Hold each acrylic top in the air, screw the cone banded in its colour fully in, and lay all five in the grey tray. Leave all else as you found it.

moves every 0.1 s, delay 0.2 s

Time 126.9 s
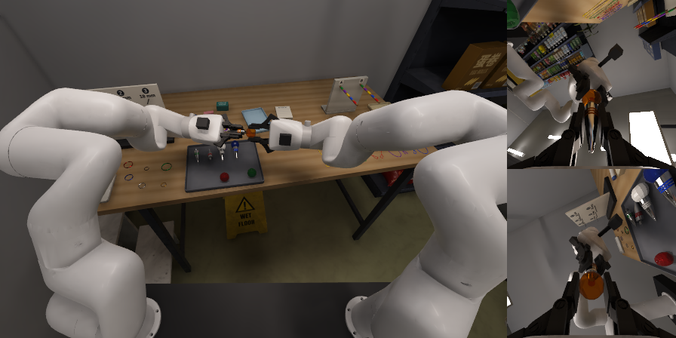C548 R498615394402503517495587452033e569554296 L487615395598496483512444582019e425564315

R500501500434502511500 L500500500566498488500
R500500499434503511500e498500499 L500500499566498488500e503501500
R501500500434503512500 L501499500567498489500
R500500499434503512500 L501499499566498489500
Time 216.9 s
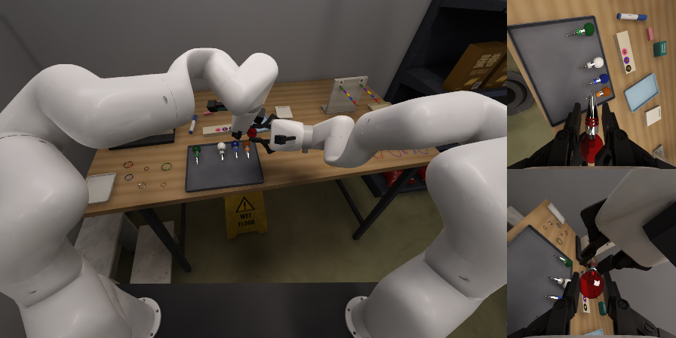C548 R499615393402504517506414551033e573553296 L486613395475589537515466593030e433553290

R497500500564498489500 L497501503481507476500
R499500500565498489500e496500499 L499502501481507471500
R500500500566498489500 L499502501480506467500
R500500500566498489500 L499502501480504464500
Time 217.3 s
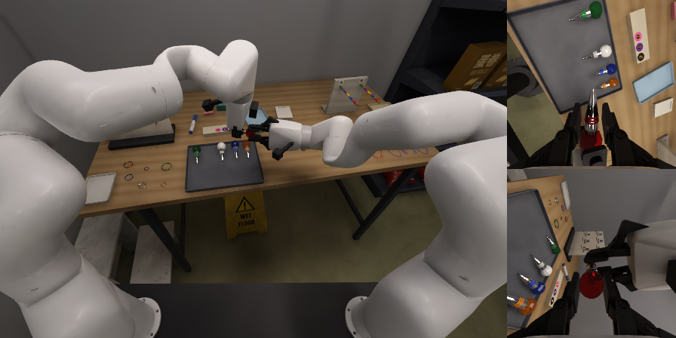C548 R498615393401503517495400492033e573553296 L486614395495597522516479597030e431553292

R501501501565498489500 L501502502479502461500
R501500500566498489500 L501502501476500460500
R500500500566497489500 L500501501472497460500
R500500500566497489500 L501501501467494461500
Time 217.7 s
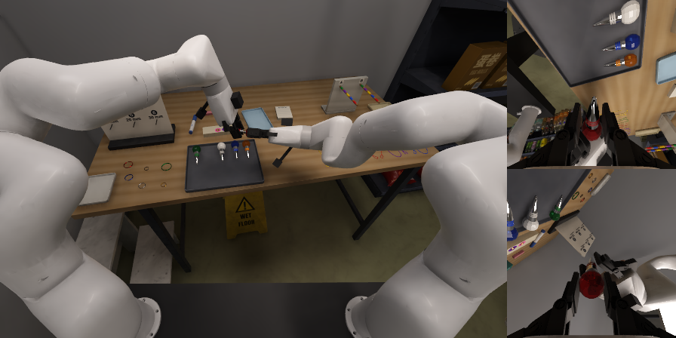C548 R498615394402503517484444419033e572554296 L486615395538592496516498599030e427554297

R500500501566498489500 L501500501462491463500
R500500501566498489500 L500499501455487467500
R500499500566498489500 L500499500450483473500
R500499500566498489500 L499500500445480479500
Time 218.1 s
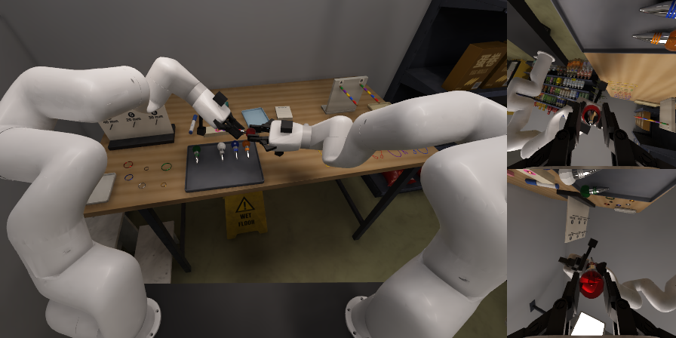C548 R498615394401503517485530406033e572554296 L486616396577556470515530594030e424561311

R500499500566498489500 L500500500441479486500
R500500500566498489500 L499500500438480494500
R500500500565497489500 L500499500437486502500
R500499500566498489500e496500499 L500499500436492508500e502493491
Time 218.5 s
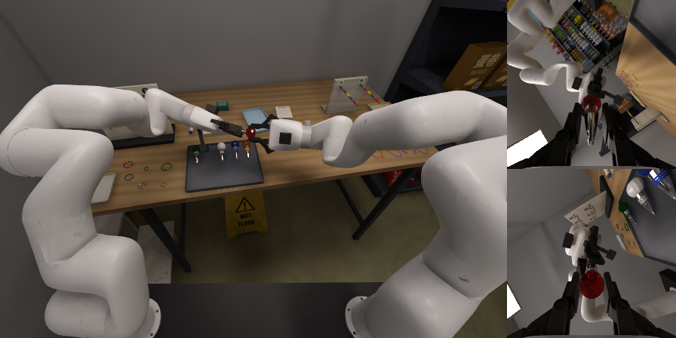C548 R498615394402503517497593464033e572554296 L486616396595509470510582557030e419566318

R500499500566498489500 L500501500436498510500e504497495
R500500499566498489500 L500500499449500508500
R500500500565498489500 L500499500472501505500
R500500500566498489500
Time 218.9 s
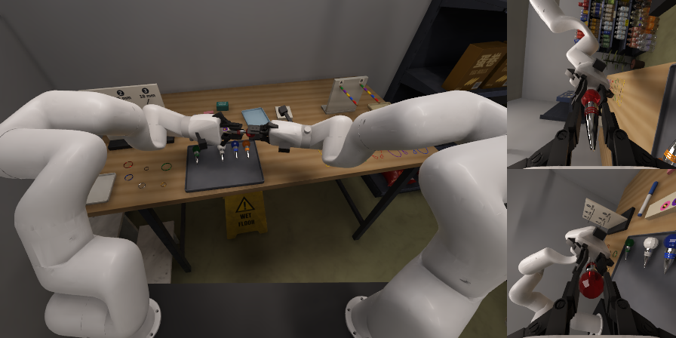C548 R498615394401503517511587549033e571554296 L486616396598497483499597477030e419564316

R500500500566497489500 L500500500499500500500
R500500500566497489500
R500500500566498489500
R500500500553498491500 L500500500
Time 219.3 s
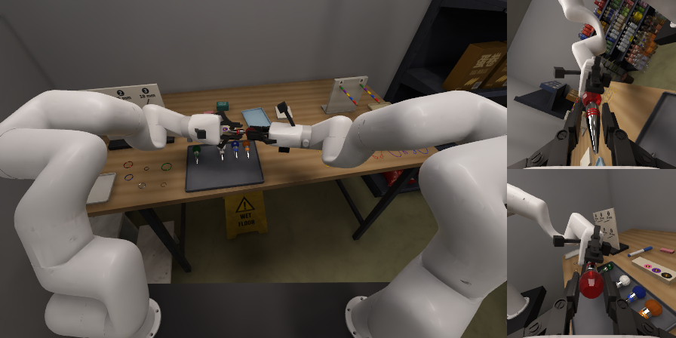C548 R498615394401503517517516597033e571554296 L486615396598497483495588453030e419564315

R500500499530499495500
R500500500
hold
hold
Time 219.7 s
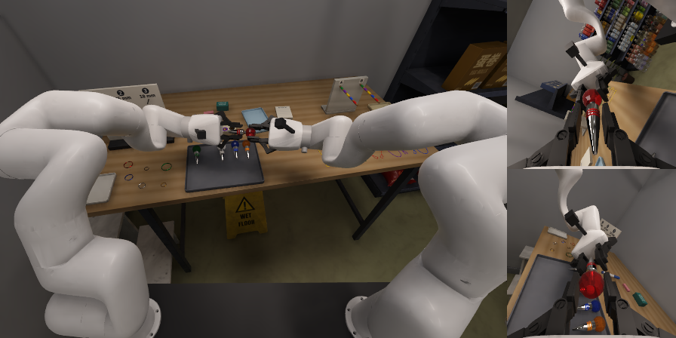C548 R498615394401504517512448585033e571554296 L486615396599496483495588454030e419564315

L500500500500500500470
hold
hold
hold
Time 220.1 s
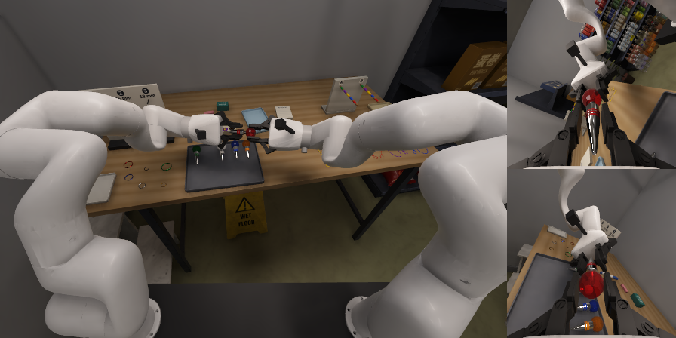C548 R498615394401503517513448584033e571554296 L486615396599496483495588454023e419564315

hold
hold
R500500500487500502500 L500499500513500498500
R500500500464501506500 L500499500537499494500
R500500500444502509500 L500500500556498491500
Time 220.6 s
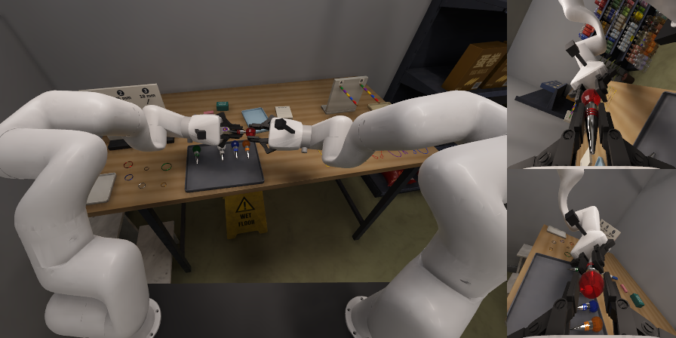C548 R498615394401503517513448584033e571554296 L486616396599496483495588453019e419564315

R500501500435502510500 L500500500565498489500
R500500500435502510500 L500499500566498489500
R500500500434502511500 L500499501567498489500
R500500500435502511500 L500499500565498489500
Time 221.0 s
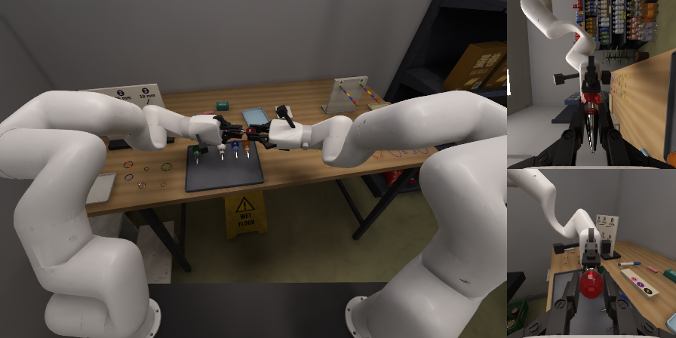C548 R498615394401503517517507598033e571554296 L486616396598497483506599513019e419564315

R500501500434502511500 L500499500565498488500
R500501500433502511500e497500500 L500500500566498488500
R500501500433502511500 L500500501566498488500
R500501499434502511500 L500499500566498488500
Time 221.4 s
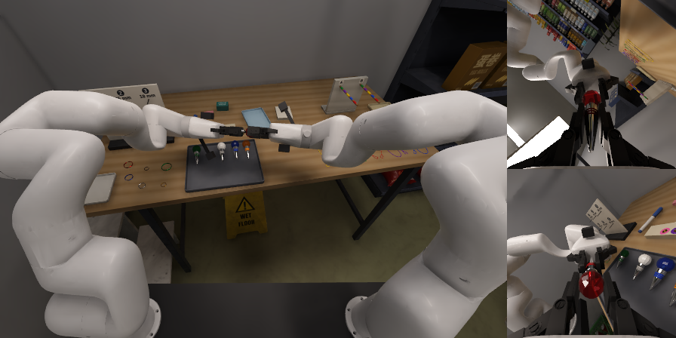C548 R498615394401503517512582556033e571554296 L486616396598497483516551584019e418564315

R500500500435502511500 L500499500566498488500e503500500
R500500499434502511500 L500499500566497488500
R501500500434502511500 L501500500566497488500
R500500500434502511500 L500500500565497489500
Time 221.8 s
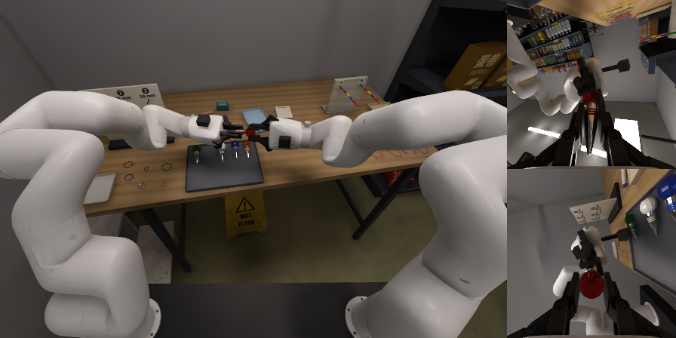C548 R498615394401503517498596471033e571554296 L486616396598497483515464592019e418564315

R500500500434502511500 L500500500566498489500
R500500500434503511500 L500500500566498488500
R501500500435503511500 L501500500565498488500
R500500500435503511500 L500500500565498488500
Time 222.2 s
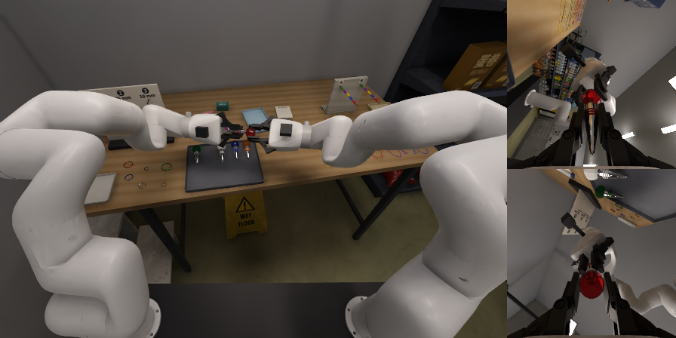C548 R498615394401503516486537408033e571554296 L486615396598497483503405531019e418563315

R500499500435502512500 L500499500566497488500
R500500500434502511500 L500500500567497488500
R500500500434502511500 L501501500566497489500
R500499500434503511500 L500500500566498489500
